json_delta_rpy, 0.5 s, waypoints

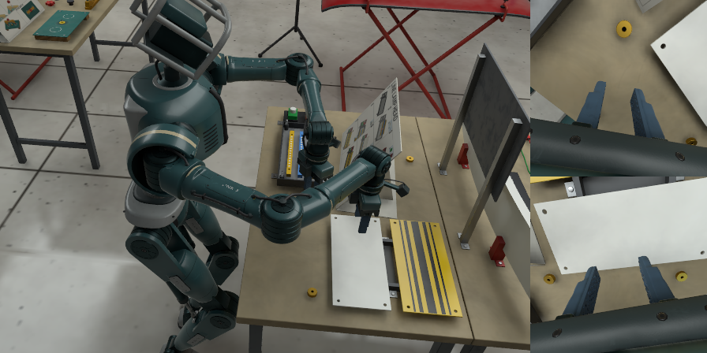R 543 -160 153, 0 1 -100, 8 -100 -1, 49. L 416 -12 119, 0 0 -100, 58 -81 0, 33. Base. Camera 314 -1084 1092, -3 75 -66, 100 6 3

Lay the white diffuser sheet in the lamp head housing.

{"right": {"position": {"x": 0.5, "y": 0.4, "z": -0.2}}, "left": {"position": {"x": -0.4, "y": 0.1, "z": -0.4}}, "base": {"forward": 26.3, "left": -19.5, "turn_left": 3.2}}
